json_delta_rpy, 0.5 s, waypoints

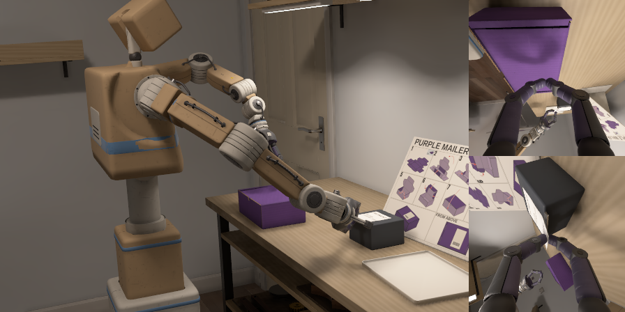R 514 -405 927, 64 65 -40, -53 -1 -85, 0, tips 0 -6 146, 0 6 146. L 463 40 986, 8 -45 -89, 100 2 8, 0, tips 0 5 146, 0 -8 147. Base. Camera -337 -1892 1458, 32 93 -19, 94 -34 -6

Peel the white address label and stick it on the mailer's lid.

{"right": {"position": {"x": -19.8, "y": 32.9, "z": 70.3}, "rotation": {"roll": 0.0, "pitch": 0.1, "yaw": 0.4}, "thumb": {"thumb_x": 0.0, "thumb_y": 5.9, "thumb_z": -2.6}, "index": {"index_x": 0.0, "index_y": -6.5, "index_z": -2.7}}, "left": {"position": {"x": -0.8, "y": 0.3, "z": 0.5}, "thumb": {"thumb_x": 0.0, "thumb_y": -2.3, "thumb_z": -1.1}, "index": {"index_x": 0.0, "index_y": 4.0, "index_z": -1.7}}, "base": {"forward": 0.0, "left": 0.1, "turn_left": 0.0}}
